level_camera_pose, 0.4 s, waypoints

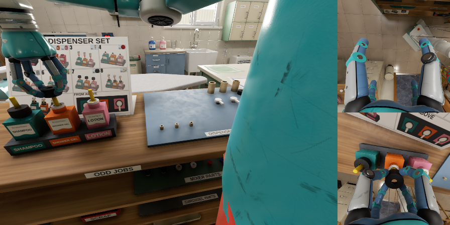R -299 124 318, 0 100 0, 95 0 -33, 34, tips 0 -23 123, 25 0 123, 0 24 123, -23 0 122. L -456 -43 -141, 0 100 0, 53 0 85, 126, tips 0 73 123, 73 0 123, 0 -73 123, -73 0 123. Base. Head -58 31. Camera 280, 0 52 86, 100 0 0
R425531330500600500595500467034t500500500i500500500m500500500r500500500 L386489215500600500553500585126t500500500i500500500m500500500r500500500 B500500500 E500500

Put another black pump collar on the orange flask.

R425533329500600500595500467019t500509496i486500494m501485494r512500495
